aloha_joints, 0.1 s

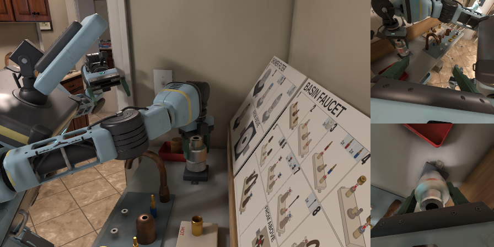R joints 131 -8 -90 46 -82 96 -62, 593 56 90, 0 0 -100, 89 46 0, 71. L joints 70 73 14 144 -56 71 -4, 309 200 261, 34 -80 -50, -94 -31 -14, 110. Torso joints 352. Camera 470 -788 503, 10 94 -34, 99 -11 -2
[1.215, 1.270, 0.237, 2.508, -0.971, 1.232, -0.071, 1.00, 2.292, -0.145, -1.571, 0.803, -1.426, 1.680, -1.088, 0.65, 0.352]

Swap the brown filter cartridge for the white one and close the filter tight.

[1.211, 1.267, 0.240, 2.505, -0.972, 1.235, -0.074, 1.00, 2.292, -0.155, -1.584, 0.788, -1.416, 1.672, -0.606, 0.49, 0.352]
